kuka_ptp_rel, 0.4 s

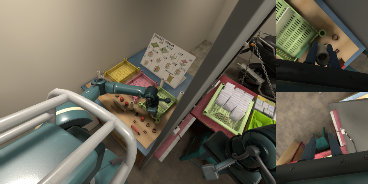R joints 132 41 -93 104 -52 106 -113, 359 -162 471, 0 0 -100, 0 100 0, 32. L joints 54 40 -58 104 -115 87 3, 479 144 140, 16 -21 -96, -78 -63 1, 23. Torso joints 467. Base. Camera 140 -69 897, 37 44 -82, 81 -59 5

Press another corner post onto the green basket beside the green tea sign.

R: PTP_REL {A1 -0.06, A2 0.10, A3 -0.02, A4 -0.02, A5 -0.06, A6 0.01, A7 -0.11}
L: PTP_REL {A1 -0.10, A2 -0.86, A3 -0.49, A4 -0.98, A5 -0.63, A6 -0.46, A7 -0.07}
L: GRIP(0.3)
